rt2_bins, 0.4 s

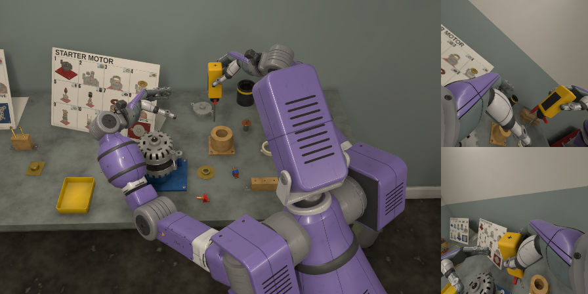R 579 -98 379, 34 63 -70, 90 -44 4, 35, tips 20 26 127, 21 77 127, 3 75 128, -13 73 123. L 632 36 314, -41 -87 -26, -91 42 0, 96, tips 15 12 123, 21 -106 124, 4 -106 125, -13 -107 122. Base. Camera -216 510 1151, 53 -42 -73, -60 -80 2

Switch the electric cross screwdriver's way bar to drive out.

0 131 174 136 128 129 131 201 128 128 128 128 128 128 128 128 128 128 128 128 128 128 128 128 128 128 0 128 128 128 128 128 128 128 128 128 128 128 128 128 128 128
